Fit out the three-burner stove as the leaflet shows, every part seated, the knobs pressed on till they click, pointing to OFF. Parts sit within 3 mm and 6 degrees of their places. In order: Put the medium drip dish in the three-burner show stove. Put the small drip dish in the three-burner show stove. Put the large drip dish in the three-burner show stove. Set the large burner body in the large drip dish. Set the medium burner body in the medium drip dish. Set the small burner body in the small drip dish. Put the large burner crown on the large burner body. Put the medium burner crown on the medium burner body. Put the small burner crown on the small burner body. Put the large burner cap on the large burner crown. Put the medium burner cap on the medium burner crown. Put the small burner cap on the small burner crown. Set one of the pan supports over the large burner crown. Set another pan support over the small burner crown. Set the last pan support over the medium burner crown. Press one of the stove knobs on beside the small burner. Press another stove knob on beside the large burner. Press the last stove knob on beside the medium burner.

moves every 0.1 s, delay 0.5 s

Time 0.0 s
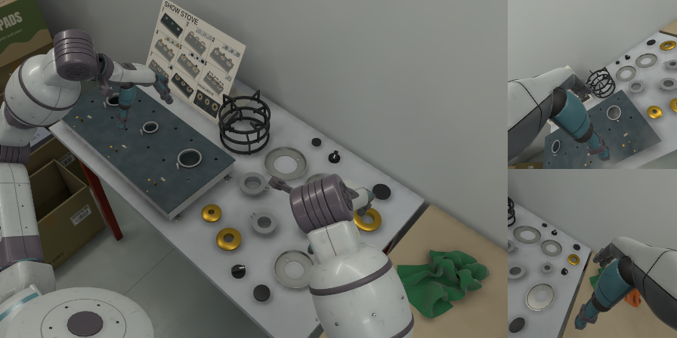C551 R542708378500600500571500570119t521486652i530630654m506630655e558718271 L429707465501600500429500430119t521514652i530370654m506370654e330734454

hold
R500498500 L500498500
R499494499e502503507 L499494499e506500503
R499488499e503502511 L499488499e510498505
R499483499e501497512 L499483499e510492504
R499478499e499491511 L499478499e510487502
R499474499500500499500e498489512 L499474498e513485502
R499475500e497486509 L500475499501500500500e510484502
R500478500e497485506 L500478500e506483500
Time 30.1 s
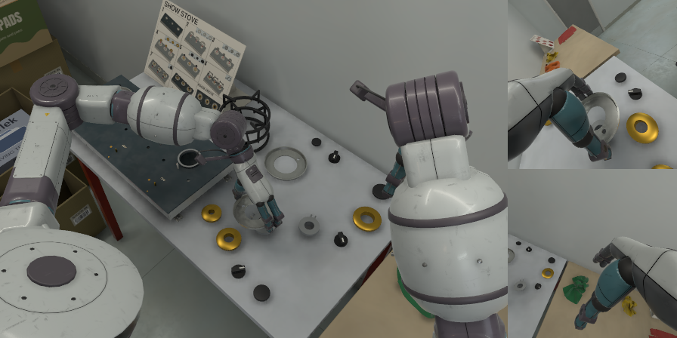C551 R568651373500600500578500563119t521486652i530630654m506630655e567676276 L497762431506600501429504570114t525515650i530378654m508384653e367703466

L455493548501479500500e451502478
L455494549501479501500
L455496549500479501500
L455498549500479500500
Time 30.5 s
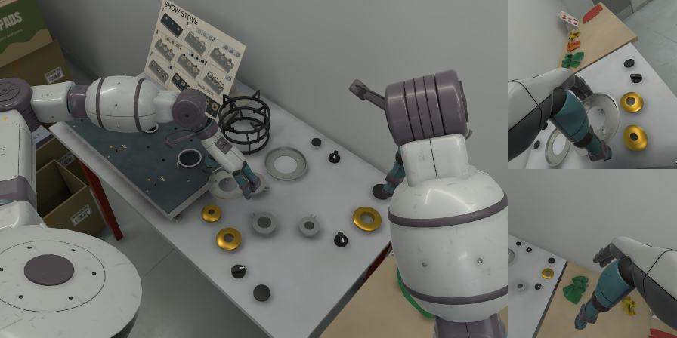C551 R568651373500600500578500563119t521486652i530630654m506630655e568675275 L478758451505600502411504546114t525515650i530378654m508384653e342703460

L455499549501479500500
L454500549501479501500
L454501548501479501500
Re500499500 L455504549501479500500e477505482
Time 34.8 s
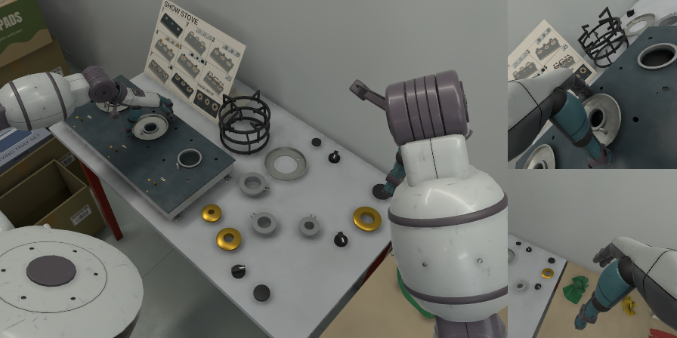C551 R568651373500600500578500563119t521486652i530630654m506630655e567676276 L415771518500600507414504449119t526525645i530367652m507373654e302706434

L563478486501481501500t500502498
Re500501500 L564484485501480501500e553493535
L565489485501480500500t500500501e559490536
L566492486501480500500t500498501e565489533
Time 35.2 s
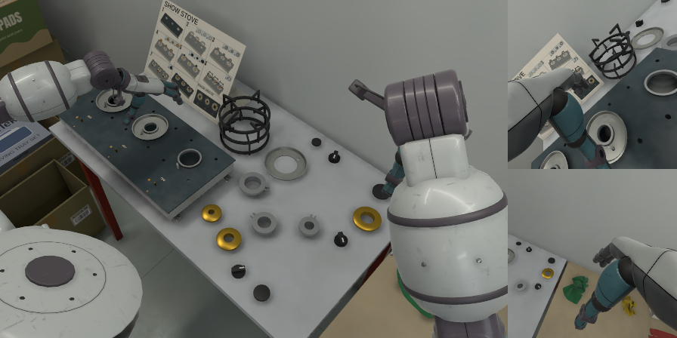C551 R568651373500600500578500563119t521486652i530630654m506630655e567676276 L425754516500600507420504440119t521542633i530353642m506356644e308705440

L567497485501480500500t500497501e572491531
L567500485501479501500t500497502e576491527
L566503485501479501500t500497502e582492523
L566506485501480501500t501498502e585494517
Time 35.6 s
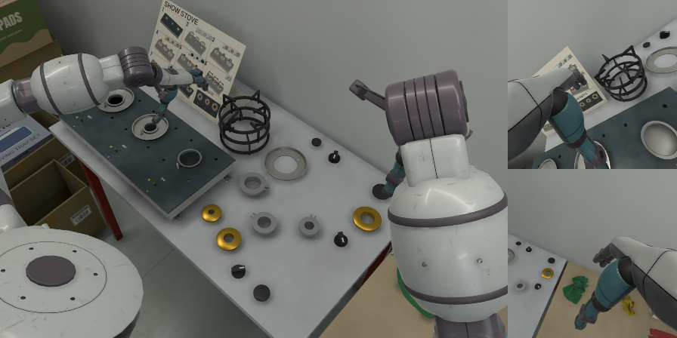C551 R568651373500600500578500563119t521486652i530630654m506630655e568676276 L450745510498600507440504420119t521544630i530347636m506346637e328702454

L566511485501480501500t501497502e586497511
L566512486502480501500e586498505
L564519485502481501500t500499501e585503499
L561525485501481501500e584507493
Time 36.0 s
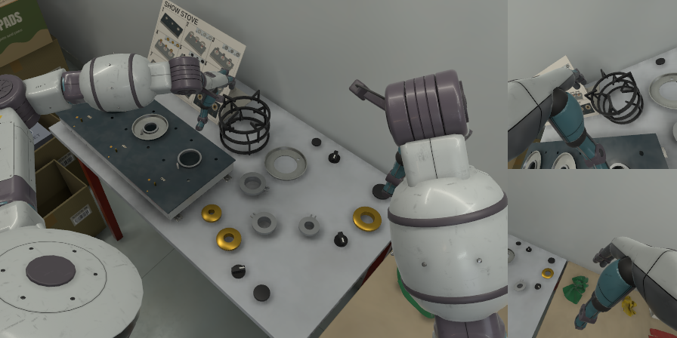C551 R568651373500600500578500563119t521486652i530630654m506630655e567676276 L477744504496600506466504406119t521541632i530346636m506346637e359699465

L557532487501482501500e578511488
L549542489501485501500e568518486
L532554493501491500500e545525489
L515559498501496500500e523527493
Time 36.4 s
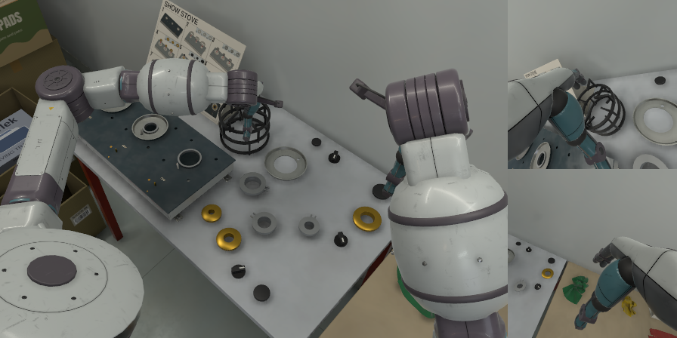C551 R568651373500600500578500563119t521486652i530630654m506630655e567677276 L504748498494600505494505400119t522538634i530346636m506346637e394699467

L503554501e507524497
L499544500e504520498
L499532500e501515499
L500523500
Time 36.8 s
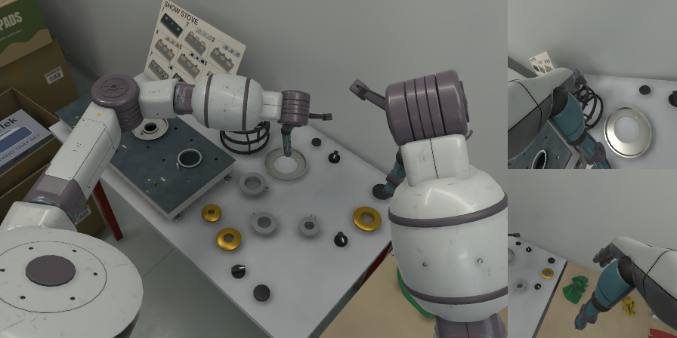C551 R568651372500600500578500563119t521486652i530630654m506630655e568676276 L526762493492600504518505402119t522538635i530346636m506346637e421705462

L499514499500500500500
L499505500
hold
hold
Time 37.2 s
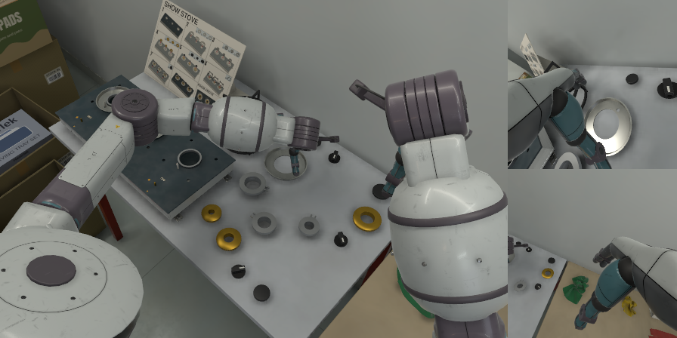C551 R568651373500600500578500563119t521486652i530630654m506630655e567676276 L527782493492600504520506402119t522538635i530346636m506346637e423713461

L500509500t500499503i500500501m500501502
L500518500499500499500t500495506i500504504m500504505
L500522500m500505504
L500516501t500496503i500505505m500506505
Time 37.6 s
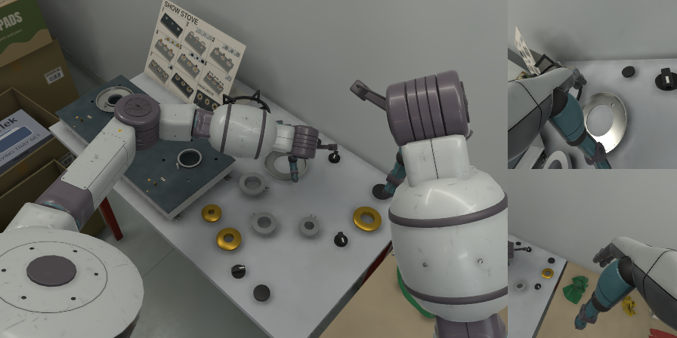C551 R568651373500600500578500563119t521486652i530630654m506630655e568676276 L528786493492600504520506402119t522538635i530346636m506346637e423715461

L500509500i500505504m500506504
L500503500i500506504m500505504
Lt500498501i500506505m500505504
Lt500497501i500505504m500505504
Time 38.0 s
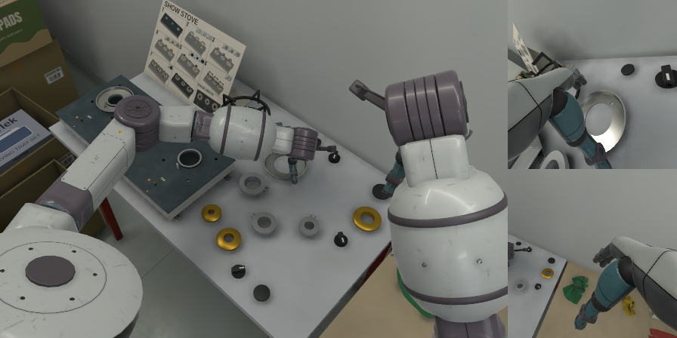C551 R568651373500600500578500563119t521486652i530630654m506630655e568676276 L527791493492600504520505402119t522535639i530348638m506348640e423718461

Lt500496502i500505504m500505504
Lt500495503i500507504m500506503
Lt500495503i500507504m500506503
Lt500494503i500507504m500506503
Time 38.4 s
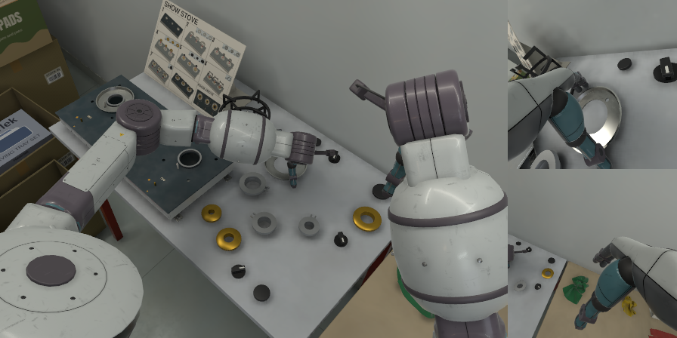C551 R568651373500600500578500563119t521486652i530630654m506630655e568676276 L528794493493600503520505402119t521533641i530355644m506355645e424720461

Lt500494503i500501500m500505503
Lt500495503i500499499m500506503
Lt500499500m500507503
Lm500507502
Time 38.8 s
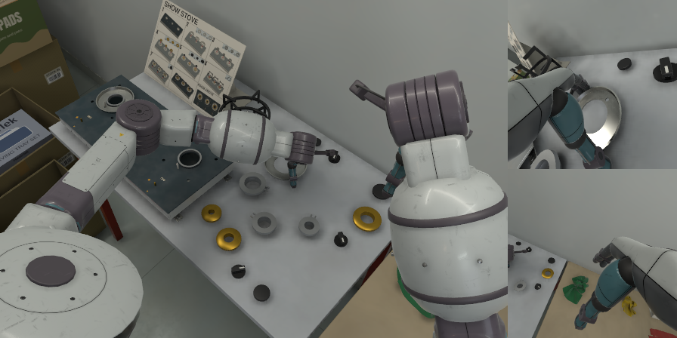C551 R568651373500600500578500563119t521486652i530630654m506630655e568676276 L528794493493600503520504402119t521530643i530362649m506361650e423719461

Lt500500499m500508502
hold
Lt496499501i500504502m500509501
Lt497493504i500511504m499511502
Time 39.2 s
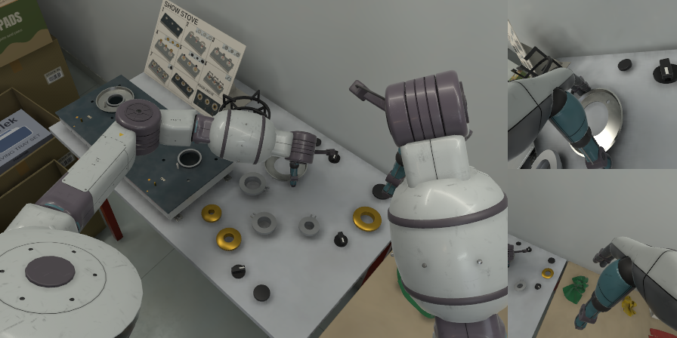C551 R568651372500600500578500563119t521486652i530630654m506630655e568676276 L528793493493600503520505402119t522526645i530364650m506364652e424719461

hold
Lt499493503i501511503m500507501
Li501511503m500506501
Lt499494502m500505501
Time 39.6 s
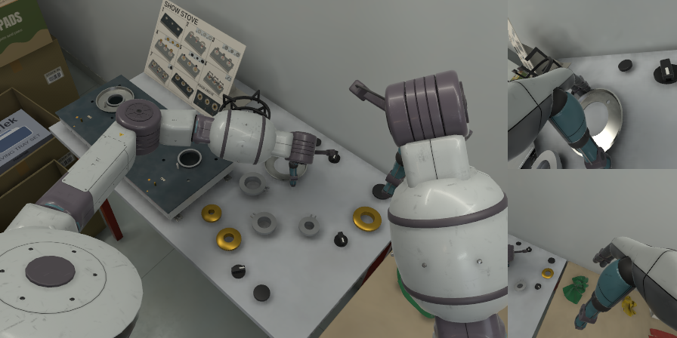C551 R568651372500600500578500563119t521486652i530630654m506630655e568676276 L528793493493600504520506402119t521527644i530364650m506365653e424719461

hold
hold
hold
hold
L500503500
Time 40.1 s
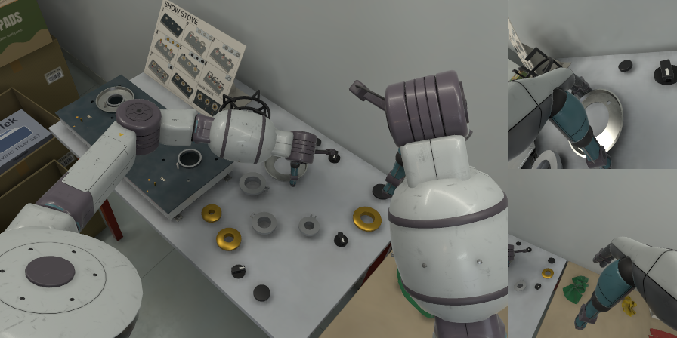C551 R568651372500600500578500563119t521486652i530630654m506630655e568676276 L528793493493600504520505402119t521526646i531369652m506369653e424719461

L500501500
L500499500e502496500
L499496500500500500500
L499492500m500506501
L500490499m500507501
L501487499m500508501
L500488500m500509501
L500492500
L500497500
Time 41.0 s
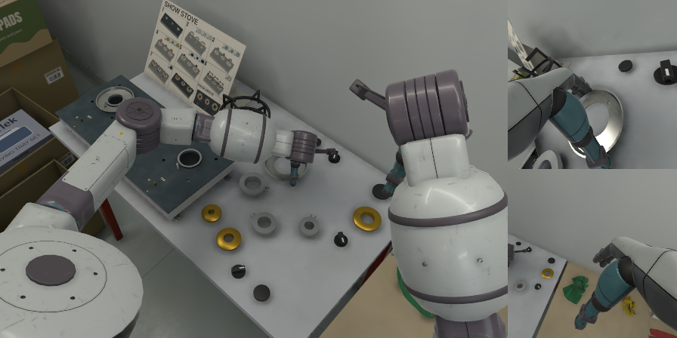C551 R568651373500600500578500563119t521486652i530630654m506630655e568676276 L527792493493600504520505402119t520526646i531369652m506369654e423718461

hold
hold
L498494496
L495487490500501500500
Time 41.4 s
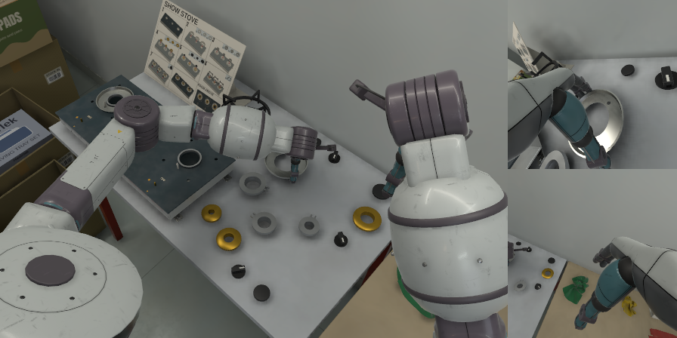C551 R568651373500600500578500563119t521486652i530630654m506630655e568676276 L527787493493600504520505402119t520526646i531369652m506370654e423716461

L486478479500507500500e478486508
L476472470500515500500e462482512
L468471470500523500500e448483513
L465475476499528500500e438485512
L464481484499530501500e434487509
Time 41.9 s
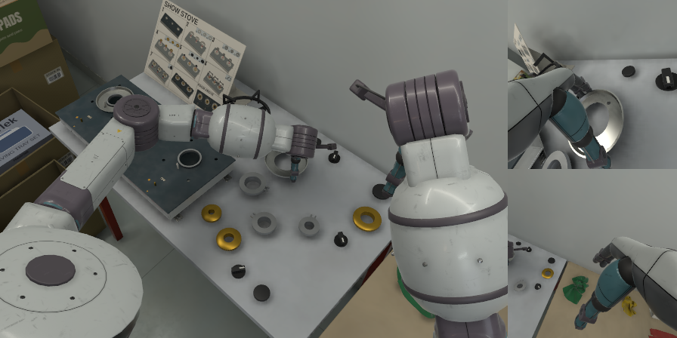C551 R568651373500600500578500563119t521486652i530630654m506630655e568676276 L527785492493600504520505402119t521526646i531369652m506370654e422715462

L466485488499530501500e435492505
L469486492499530500500e435493501
L469489494498531500500e434494498
L468490496498531500500e434496495
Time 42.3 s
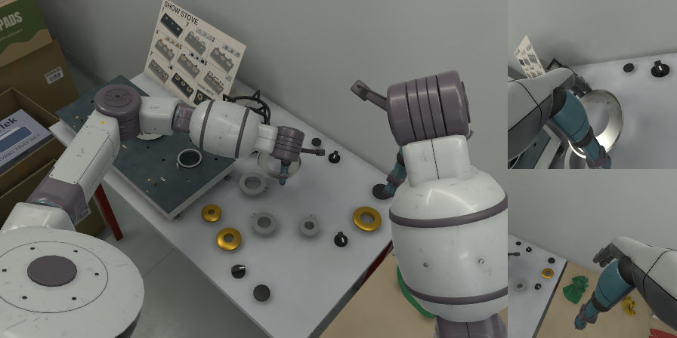C551 R568651373500600500578500563119t521486652i530630654m506630655e568676276 L517775481494600507496507400119t521526646i531369652m506370654e402708466

L469491498498531499500e438499491
L470491499499531499500e441498489
L471491500499531499500e445497486
L470495500498531500500
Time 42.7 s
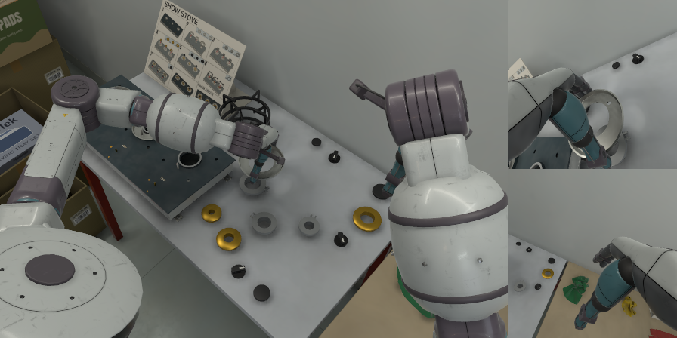C551 R568651373500600500578500563119t521486652i530630654m506630655e568676276 L504768477497600509455507411119t521526646i531369652m506370654e376705467

L472491503498530499500
L471497503498530500500
L472495504499531499500
L472496505499531499500
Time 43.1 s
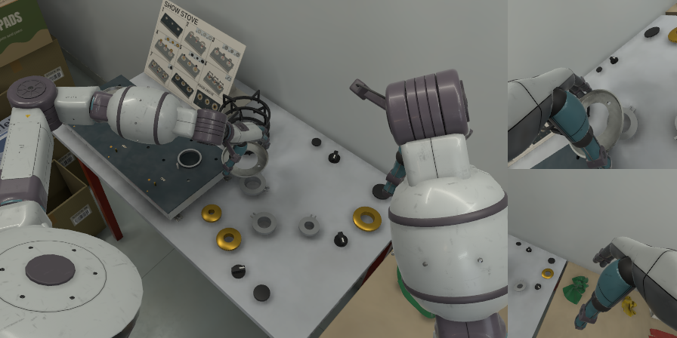C551 R568651373500600500578500563119t521486652i530630654m506630655e568677276 L492765475500600510421506439119t521526646i531369652m506370654e353705463

L472497505498531500500
L473498505498531501500
L473498506499531500500
L474500506499530500500
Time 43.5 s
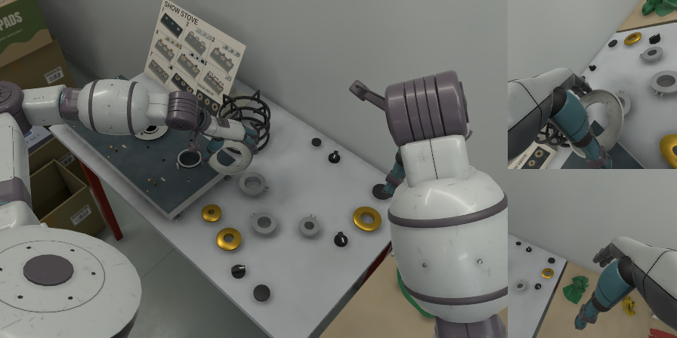C551 R568651373500600500578500563119t521486652i530630654m506630655e568676275 L480762476504600508403506478119t521526646i531369652m506370654e337704458

L474501507498530501500
L474502507499530501500
L475504507499530501500
L476507507499529501500e513499507
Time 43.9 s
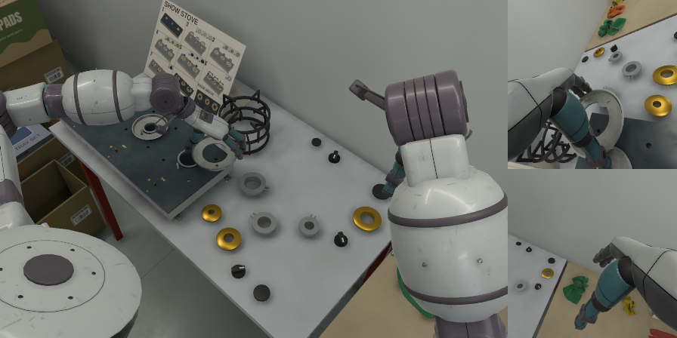C551 R568651373500600500578500563119t521486652i530630654m506630655e568676275 L469761477507600506403506522119t521526646i531369652m506370654e331705455

L478510507499527502500
L483512506499521502500
L489514503500514502500
L495510501500507501500
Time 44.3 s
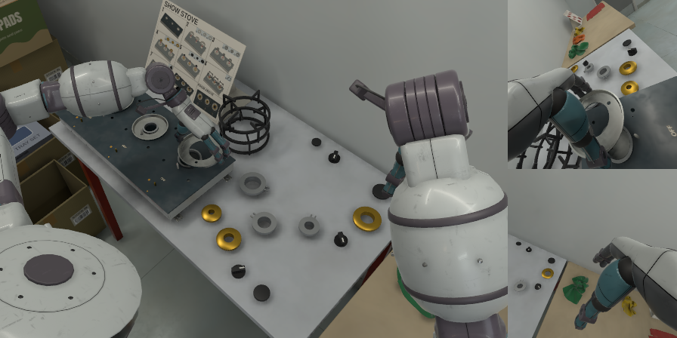C551 R568651373500600500578500563119t521486652i530630654m506630655e568676275 L458761479509600502420506560119t521526646i531369652m506370654e332706456

L498504501
hold
hold
L500503500500499501500
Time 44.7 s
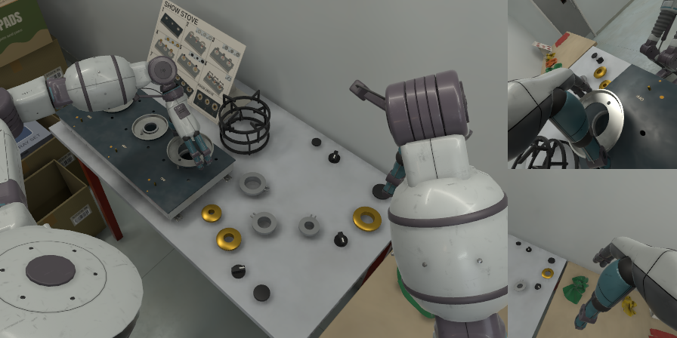C551 R568651373500600500578500563119t521486652i530630654m506630655e568676276 L450765482509600499445506583119t521526646i531369652m506370654e337706458

L501507500
L501508500
L500507501
L499508501
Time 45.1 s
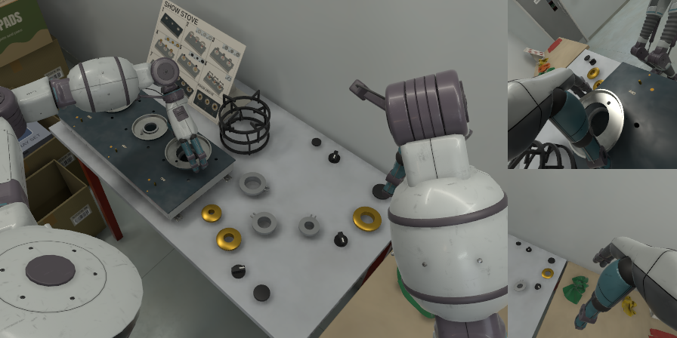C551 R568651373500600500578500563119t521486652i530630654m506630655e568676276 L449767482508600498448506585119t521526646i531369652m506370654e337706458

L499511500
L500512500
L500511500
hold
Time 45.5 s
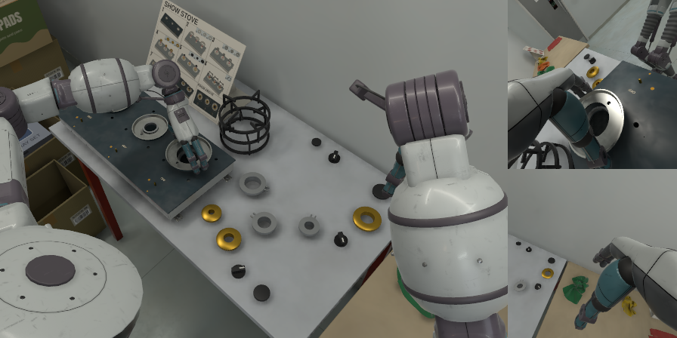C551 R568651373500600500578500563119t521486652i530630654m506630655e568676276 L450770482507600498447505585119t521526646i531369652m506370654e338707458

L500502500
hold
hold
L500501500t499497501i500505501m500504500
